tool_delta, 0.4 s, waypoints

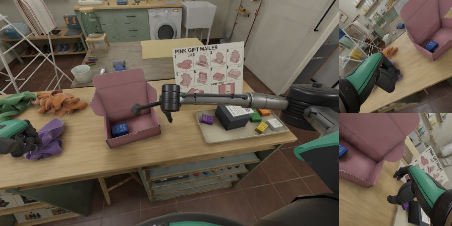R -1 435 404, 16 98 11, -22 -8 97, 60, tips 15 10 125, 24 84 125, 6 84 125, -9 40 66, -21 39 60. L -388 377 219, -2 99 14, 17 14 -98, 0, tips 21 -44 80, 17 -47 124, 6 -44 75, -10 -40 66, -23 -39 60. Base. Head -19 46. Camera 573, 1 73 68, 100 -1 0

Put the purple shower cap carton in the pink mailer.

R352518540508495532499t500500500i500500500m500500500r500500499l499500499 L500500500t500501500i500499501m500500500r500500500l500500501 B500500500 E500500
